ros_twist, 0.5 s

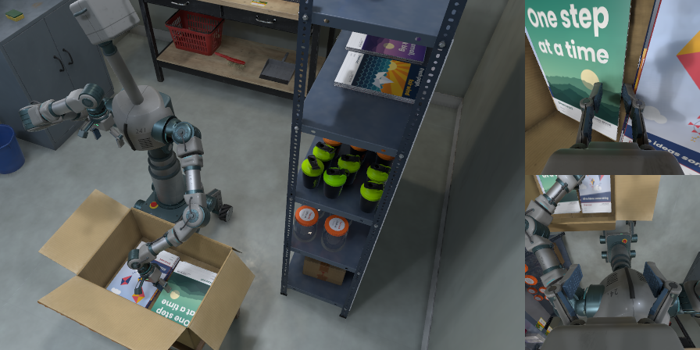R 308 56 1116, 0 0 -100, 0 -100 0, 96. L 526 302 490, -1 43 -90, 3 -90 -43, 35. Base. Camera 1098 1041 2219, -60 -27 -76, -40 92 0

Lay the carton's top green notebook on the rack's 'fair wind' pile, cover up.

right_twist: {linear: {x: 0.000, y: 0.000, z: 0.000}, angular: {x: 0.00, y: 0.00, z: 0.00}}
right_gripper: {position: 0.096}
left_twist: {linear: {x: 0.000, y: 0.012, z: -0.012}, angular: {x: 0.30, y: 0.01, z: 0.00}}
left_gripper: {position: 0.035}
cmd_vel: {linear: {x: 0.000, y: 0.000}, angular: {z: 0.000}}
